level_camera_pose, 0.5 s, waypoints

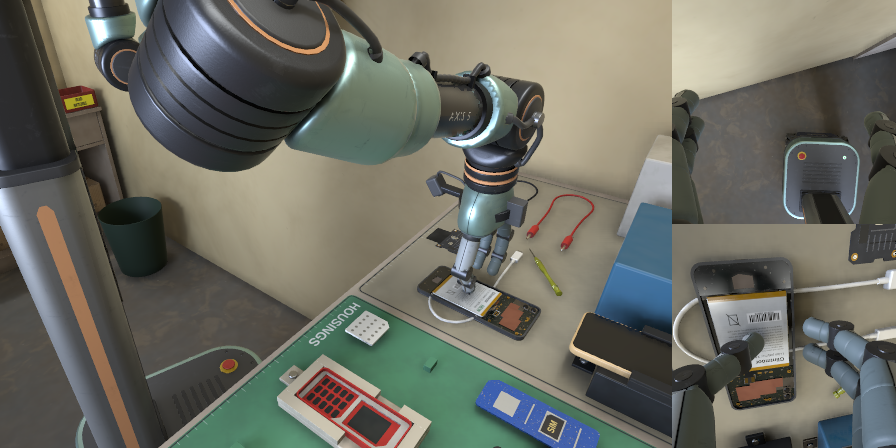R 196 370 492, 10 99 11, 65 -15 74, 31, tips 0 -25 146, 12 23 146, -12 23 146. L -106 238 1104, 31 93 21, 55 0 -84, 126, tips 0 75 145, 12 -74 147, -12 -74 147. Base. Camera 398, 0 51 86, 100 0 0
R549592373510599511565485574031t500500500i500500500m500500500 L474559526531593521555500416126t500500500i500500500m500500500 B500500500

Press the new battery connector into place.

R555591365511599513565483574030t500501499m500499500
